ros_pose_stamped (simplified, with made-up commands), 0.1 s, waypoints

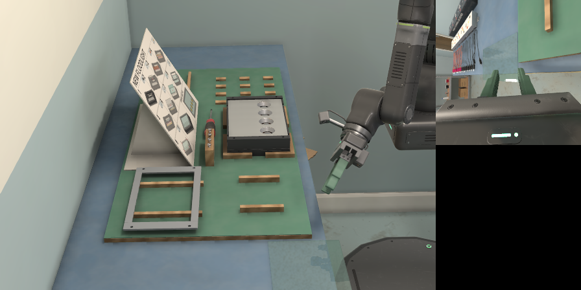R 396 431 106, 50 63 -59, 7 -71 -70, 35. Base. Camera 618 1711 932, 2 -87 -49, -100 -1 -3
pose: {position: {x: 0.3962, y: 0.4313, z: 0.1060}, orientation: {x: -0.889, y: 0.066, z: -0.254, w: 0.376}}
gripper: {position: 0.0346}
base: {forward: 0.0000, left: 0.0000, turn_left: 0.000}

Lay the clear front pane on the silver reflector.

pose: {position: {x: 0.3670, y: 0.5306, z: 0.0787}, orientation: {x: -0.798, y: 0.170, z: -0.269, w: 0.511}}
gripper: {position: 0.0266}
base: {forward: -0.0001, left: -0.0001, turn_left: 0.000}
